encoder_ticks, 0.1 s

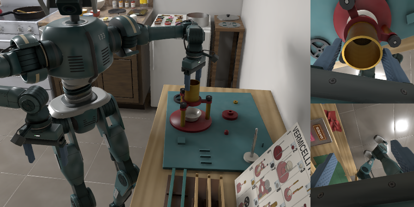R joints 109 68 -109 115 -85 86 -88, 404 -312 1014, 0 -1 -100, -72 -69 1, 96. L joints 76 76 -64 120 -86 102 -124, 366 337 1046, -1 0 -100, 22 -98 0, 70. Torso joints 429. Base. Camera 1151 -480 1608, -68 53 -50, 62 78 -1
3287,2819,807,3353,1083,3029,1044,96,2913,2914,1316,3417,1064,3211,642,70,429,0,0,2048

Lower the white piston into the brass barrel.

3287,2818,807,3352,1083,3028,1044,96,2966,2883,1336,3382,1091,3268,644,70,429,0,0,2048
